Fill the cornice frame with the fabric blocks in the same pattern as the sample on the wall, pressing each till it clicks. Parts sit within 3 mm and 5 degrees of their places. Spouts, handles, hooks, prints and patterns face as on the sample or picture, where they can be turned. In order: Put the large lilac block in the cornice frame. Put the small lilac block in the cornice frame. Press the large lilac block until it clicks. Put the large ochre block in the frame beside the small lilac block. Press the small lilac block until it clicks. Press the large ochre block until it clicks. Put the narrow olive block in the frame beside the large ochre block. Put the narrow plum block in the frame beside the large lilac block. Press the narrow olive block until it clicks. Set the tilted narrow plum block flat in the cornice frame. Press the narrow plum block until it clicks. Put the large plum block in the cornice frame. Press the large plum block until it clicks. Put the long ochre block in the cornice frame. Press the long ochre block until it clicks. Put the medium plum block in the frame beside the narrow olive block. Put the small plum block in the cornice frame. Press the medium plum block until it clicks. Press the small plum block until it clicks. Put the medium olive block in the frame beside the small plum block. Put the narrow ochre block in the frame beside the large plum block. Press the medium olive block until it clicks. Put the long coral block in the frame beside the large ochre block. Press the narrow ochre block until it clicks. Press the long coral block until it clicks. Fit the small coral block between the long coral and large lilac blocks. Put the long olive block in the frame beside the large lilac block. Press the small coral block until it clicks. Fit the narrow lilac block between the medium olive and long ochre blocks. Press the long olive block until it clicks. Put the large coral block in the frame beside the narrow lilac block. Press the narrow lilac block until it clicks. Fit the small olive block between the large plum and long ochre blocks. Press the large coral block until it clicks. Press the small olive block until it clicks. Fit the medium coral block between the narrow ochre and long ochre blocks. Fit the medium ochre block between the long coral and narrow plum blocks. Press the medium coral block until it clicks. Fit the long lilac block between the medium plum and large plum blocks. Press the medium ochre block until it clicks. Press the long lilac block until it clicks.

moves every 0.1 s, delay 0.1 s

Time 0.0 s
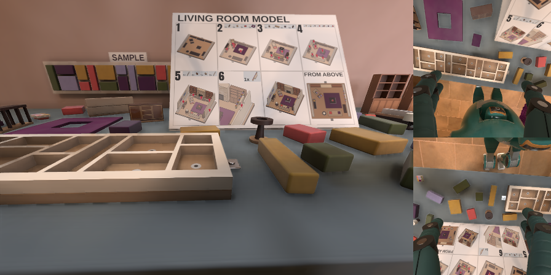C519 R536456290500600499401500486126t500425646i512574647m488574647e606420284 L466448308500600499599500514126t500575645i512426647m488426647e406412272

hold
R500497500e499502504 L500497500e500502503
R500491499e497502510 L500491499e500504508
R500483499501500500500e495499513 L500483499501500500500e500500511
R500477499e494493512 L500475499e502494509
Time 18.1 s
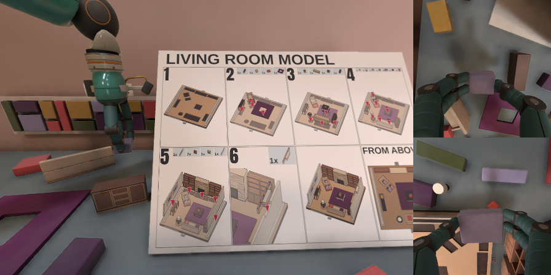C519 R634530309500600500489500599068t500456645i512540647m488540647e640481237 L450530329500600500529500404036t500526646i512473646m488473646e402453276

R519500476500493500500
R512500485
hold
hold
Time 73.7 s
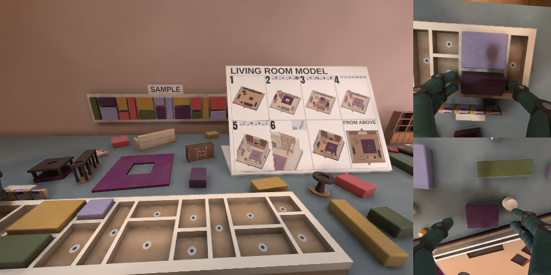C519 R659538324500600499525501597095t500443645i512556647m488555646e633464256 L395546296500598482400499495084t500551646i512450647m488450646e374450246

hold
L500500500t500495500i500502500m500503500
Lt500487500i500511500m500511500
Li500512500m500512500
Lt500498500i500501500m500502500
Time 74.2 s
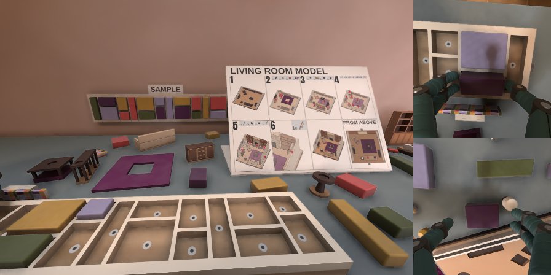C519 R659538324500600499525501597095t500443645i512556647m488555646e633464256 L395546296500598482400499495071t500544646i512456647m488456646e374450246

Lt500495499i500502500m500504500
Lt500488499i500507500m500508500
Lt500486499i500509500m500509500
Lt500483498i500514499m500514499
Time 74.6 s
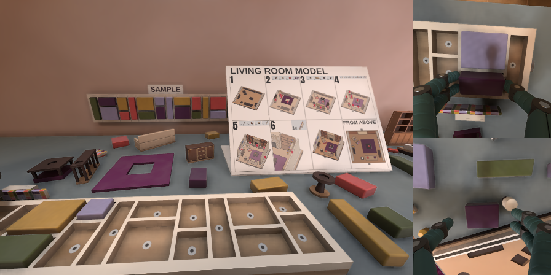C519 R659538324500600499525501597095t500443645i512556647m488555646e633464256 L395546296500598482400499495069t500542645i512456647m488456646e374450246

Lm500515499
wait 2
L500498501
L500495501501500500500
L500493500506500500500
L500494498511500501500
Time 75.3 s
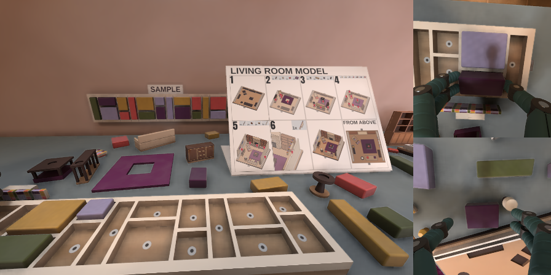C519 R659538324500600499525501597095t500443645i512556647m488555646e633464256 L395545296500598482400499495068t500542646i512457647m488457647e374449246

L501494496514500501500
L501494495516500501500
L501494494516500501500
L501494495515501501500
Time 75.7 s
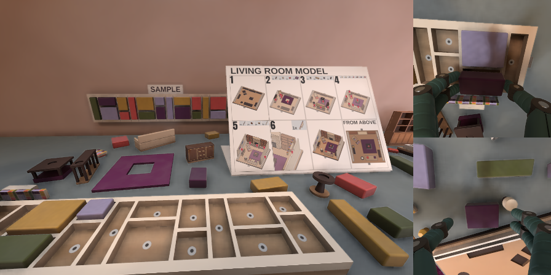C519 R659538324500600499525501597095t500443645i512556647m488555646e633464256 L395543295499600502400499495068t500542646i512457647m488457647e369447235

L501496498510501500500
L500499499
hold
hold
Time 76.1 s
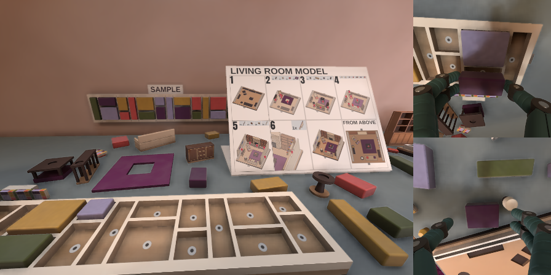C519 R659538324500600499525501597095t500443645i512556647m488555646e633464256 L395541294498599517400499496068t500542646i512457647m488457647e367446226

L499502500499499500500
L499504501498499499500
L499507501
L500509500
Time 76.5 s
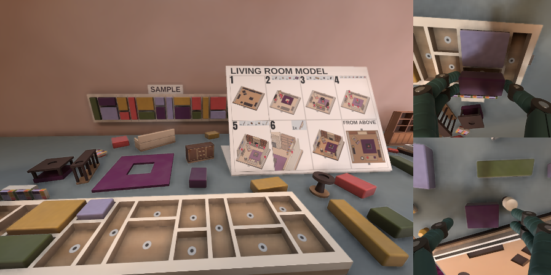C519 R659538324500600499525501597095t500443645i512556647m488555646e633464256 L395541294498599516400499495068t500542646i512457647m488457647e367447227

L500510499
L500509500
hold
L500503499
